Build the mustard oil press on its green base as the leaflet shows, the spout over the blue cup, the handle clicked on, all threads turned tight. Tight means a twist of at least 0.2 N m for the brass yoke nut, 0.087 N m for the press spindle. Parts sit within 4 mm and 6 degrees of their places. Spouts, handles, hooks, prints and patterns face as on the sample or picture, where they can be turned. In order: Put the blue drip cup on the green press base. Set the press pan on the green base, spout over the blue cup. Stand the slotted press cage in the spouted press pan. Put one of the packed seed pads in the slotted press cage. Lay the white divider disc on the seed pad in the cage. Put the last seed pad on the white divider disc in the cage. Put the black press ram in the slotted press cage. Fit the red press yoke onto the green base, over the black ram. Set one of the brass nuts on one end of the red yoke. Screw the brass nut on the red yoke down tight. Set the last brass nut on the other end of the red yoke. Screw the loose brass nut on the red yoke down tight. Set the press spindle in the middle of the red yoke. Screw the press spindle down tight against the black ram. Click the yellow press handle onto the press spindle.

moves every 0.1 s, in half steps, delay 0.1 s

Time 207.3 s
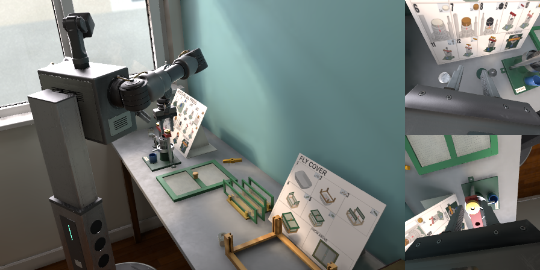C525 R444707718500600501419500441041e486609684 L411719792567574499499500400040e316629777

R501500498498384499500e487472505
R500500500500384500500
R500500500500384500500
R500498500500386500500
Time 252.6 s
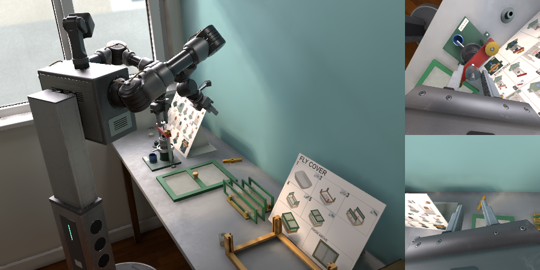C525 R505679705552574543563500423040e505583656 L437702731500600500541500591041e387609755

L498500499500426500500
L500498500500470500500
hold
L500500500
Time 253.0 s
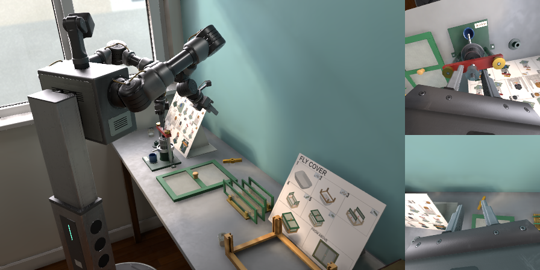C525 R505679705552574543563500423040e505583656 L438702731501600500500500600041e387608755

hold
L499500502500508500483
L500500500500522500500
L500500500500550500500
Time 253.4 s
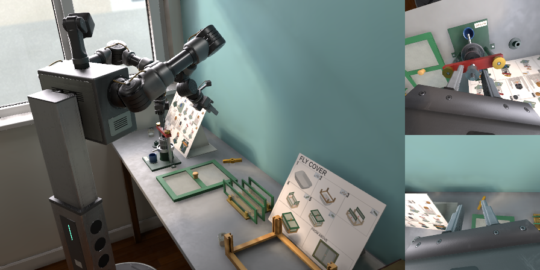C525 R505679706552574543563500423040e505583656 L437702731501600500506500600037e387608755

L498500499500584500500e507478490
L500500500500608500500
L500500500500616500500
L499500502501618498493
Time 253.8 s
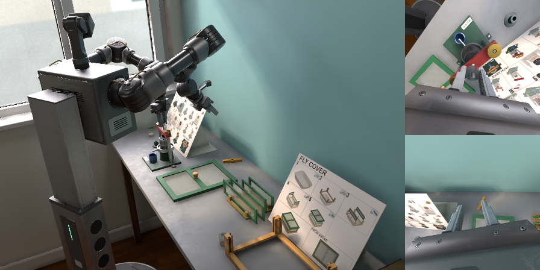C525 R505679705552574543563500423040e505583656 L437702731500600499566500575029e388604754

L499500502501618498504e507468486
L499500502501618498500
L501500503501616498500
L502500501501618498500
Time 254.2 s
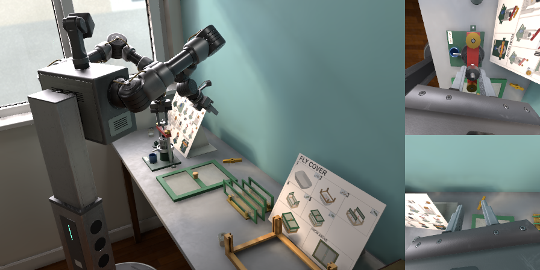C525 R505679705552574543563500423040e505583656 L437703731500600499600500503029e389598751

L502500501501620498500e511472481
L502500501501618498500
L502500501501618498500e502486494
L502500501501620498500e497504505
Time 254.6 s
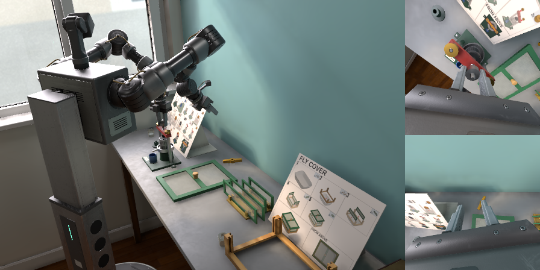C525 R505679705552574543563500423040e505583656 L437703731499600500570500429029e391594748

L502500501499618497500
L502500501499618497500e499502502
L503500499499620497500e496496502
L503500499499618497500e495504507
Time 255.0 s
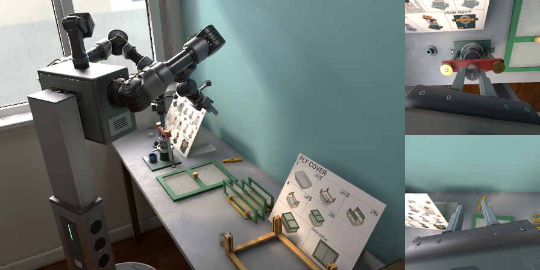C525 R505679705552574543563500423040e505583656 L437703731499600500496500400029e391594748

L503500499499618497500
L503500499499618497500e497504505
L503500499499620497500e497506505
L503500499498618499500e497506505
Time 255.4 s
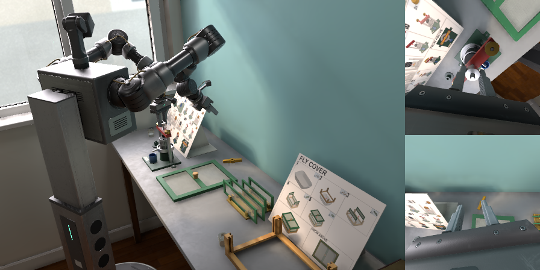C525 R505679705552574543563500423040e505583656 L437703731500600500424500435029e391594748

L501500498498620499500e499500502
L501500498498620499500e500500500
L501500498498618499500
L501500498498594499500
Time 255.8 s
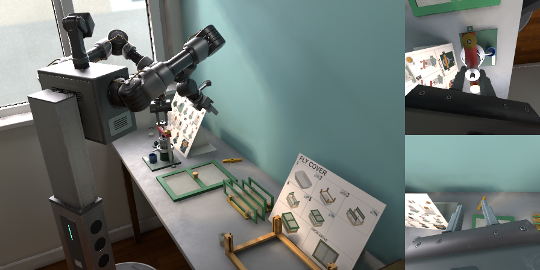C525 R505679706552574543563500423040e505583656 L437703731500600500401500511029e391594748

L501500498498550499500
L501500498498516499500
hold
hold
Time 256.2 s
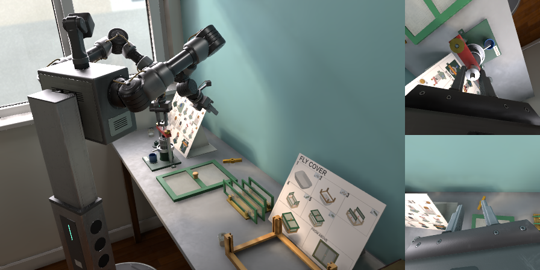C525 R505679706552574543563500423040e505583656 L437703731500600500406500533029e392592746

L501500498498484499512
L501500498498466499500
L500500500500432500500
L497500501500402500500
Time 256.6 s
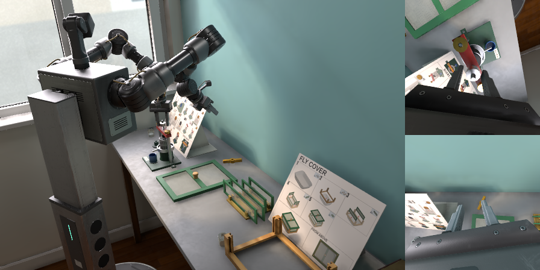C525 R505679705552574543563500423040e505583656 L438703731500600500401500511041e391594748

L498500499500386500500
L500500500498384499500
L500500500500382500500
L500500500500382500500
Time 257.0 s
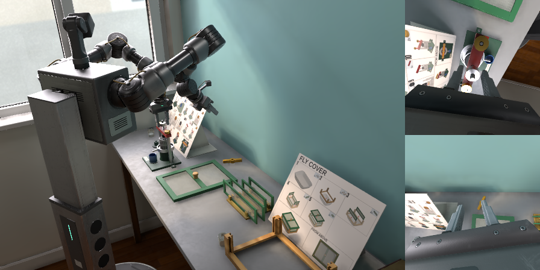C525 R505679706552574543563500423040e505583656 L437703731500600500423500436041e389600752

L500500500500382500500
L500500500500380500500
L500498500500382500500e493520510
L498500499498382499500
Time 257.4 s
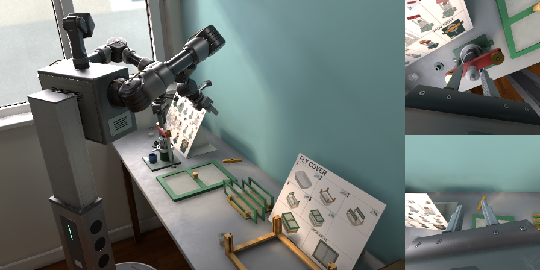C525 R505679706552574543563500423040e505583656 L437703731500600500495500400041e388605754

L500500500498384499500
L498500499499382502500
L500500500499382502500e504508498
L500500500500382500500
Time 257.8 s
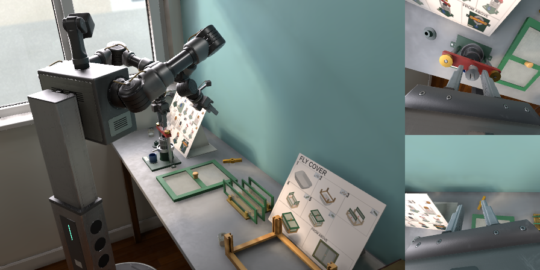C525 R505679706552574543563500423040e505583656 L437703731500600499569499428041e387610756

L500498500500382500500e502492497
L498500499499382502500e501498498
L500500500500382500500e502492497
L500500500500382500500e500500500
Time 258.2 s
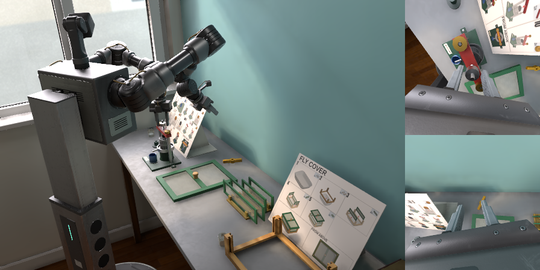C525 R505679705552574543563500423040e505583656 L437703731500600500600500501041e387609756

L500500500500382500500e500502500
L500500500499382502500e499498502
L500500500499382502500
L500500500500382500500e500498500
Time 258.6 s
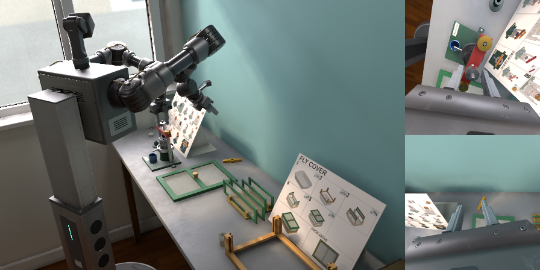C525 R505679706552574543563500423040e505583656 L437703731500600500567500574041e387609756

L498500499500382500500e500502500
L500498500500390500500e500498500
L500500500500426500500
L500500500500468500500
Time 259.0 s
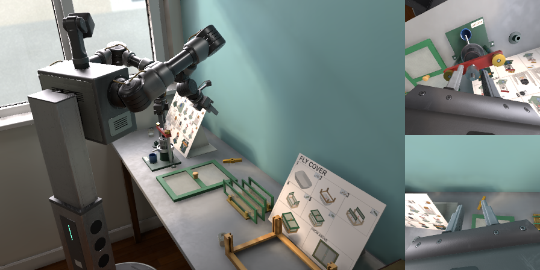C525 R505679705552574543563500423040e505583656 L437703731500600500503500600041e387610756

hold
hold
hold
L500500500500516500483
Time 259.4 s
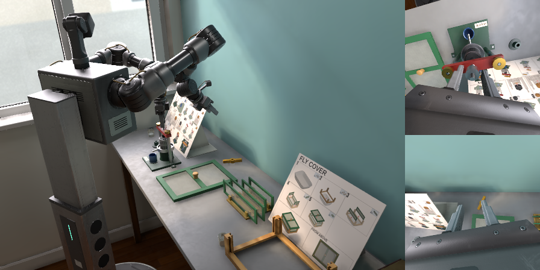C525 R505679706552574543563500423040e505583656 L437703731500600500500500600041e387610756

L500500500500534500500e502488497
L500500500500568500500
L500500500500598500500
L500500500500614500500e503470492
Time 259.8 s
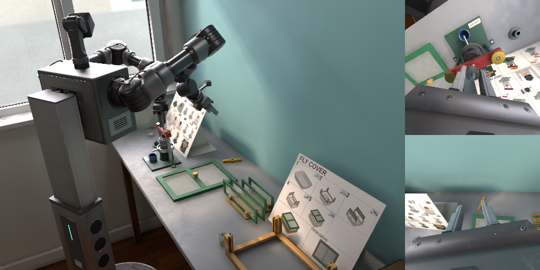C525 R505679705552574543563500423040e505583656 L437703731500600500541500591029e387607755

L500500500501618498493
L500500500501618498504
L500500500501618498500
L500500500501618498500e507468486
